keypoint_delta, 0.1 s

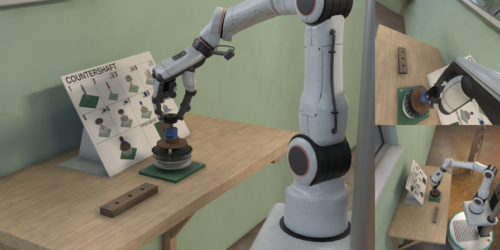R -58 479 1644, -12 99 7, -96 -10 -27, 20, tips 20 36 177, 21 92 178, 9 64 89, -14 61 79, -31 59 72. Base. Camera 652, -1 30 95, 100 2 0

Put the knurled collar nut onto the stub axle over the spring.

R500503499488499498517503505t501516497i502486496m500499501r500500499l501500501
